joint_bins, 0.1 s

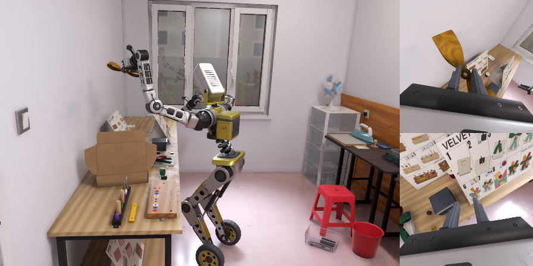R joints 107 80 -98 130 -114 61 47, 465 -280 248, 70 12 -71, 17 -99 0, 32. L joints 117 47 -30 65 -106 105 -4, 474 376 653, 84 -34 -43, -38 -93 -1, 23. Torso joints 321. Base. Camera -768 1956 800, 41 -88 -26, -90 -43 3

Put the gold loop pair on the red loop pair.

128 128 128 128 128 128 128 73 128 128 128 128 128 128 128 0 128 128 128 141
